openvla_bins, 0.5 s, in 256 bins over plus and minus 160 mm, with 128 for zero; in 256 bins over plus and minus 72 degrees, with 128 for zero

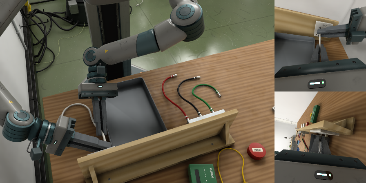R -99 176 756, 88 32 35, -47 68 56, 11. L -121 137 815, 10 98 -16, -89 2 -46, 6. Base. Camera 1578, 0 -63 -77

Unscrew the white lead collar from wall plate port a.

127 128 127 117 104 148 13 128 127 128 128 128 128 0 128 128 128
